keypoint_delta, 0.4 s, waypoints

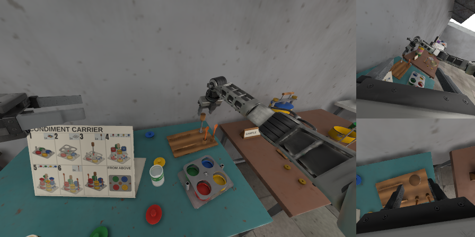R 157 387 579, -9 94 33, 97 0 26, 62. L -216 128 218, 78 19 59, 62 -16 -77, 110. Base. Camera 560, 0 60 80, 100 0 0

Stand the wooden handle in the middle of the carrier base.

R496539515501501500500500500 L500500500 B500500500
